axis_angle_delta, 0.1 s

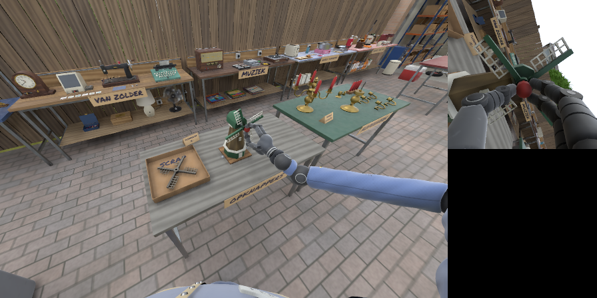R 833 -106 271, 84 54 4, 16 -32 93, 20, tips 0 -21 176, 15 23 178, -15 20 177. Base. Camera 138 -3 767, 74 4 -68, 5 -100 -1

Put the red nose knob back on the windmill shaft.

position: 0.0 0.4 0.2; rotation: 0.86 0.50 -0.01 25.5; gripper: 0.5; thumb: 0.0 1.1 -0.4; index: 0.0 -1.1 -0.4; middle: 0.0 -0.7 -0.2
base: 0.0 0.0 0.0
